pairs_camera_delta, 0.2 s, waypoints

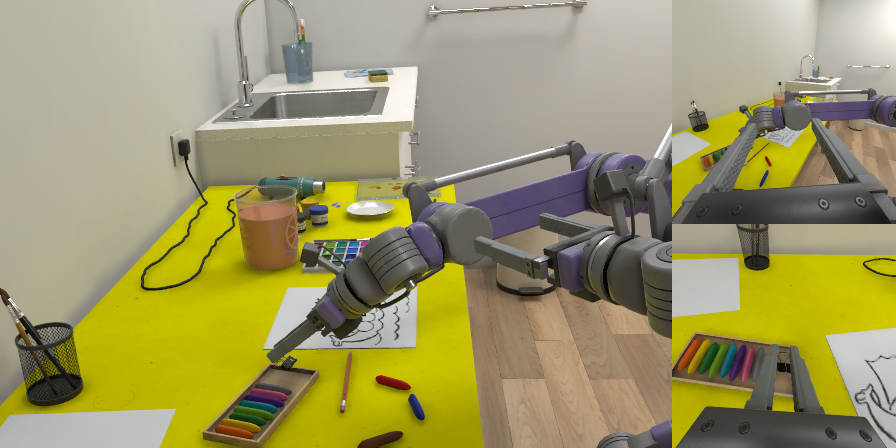R -83 186 1171, -68 58 45, 32 -32 89, 16. L 206 12 903, -42 -19 89, 89 -29 35, 80. Camera 588, -7 -95 -31

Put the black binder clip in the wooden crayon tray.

R: position x=+1 y=+10 z=+2 grip=-7
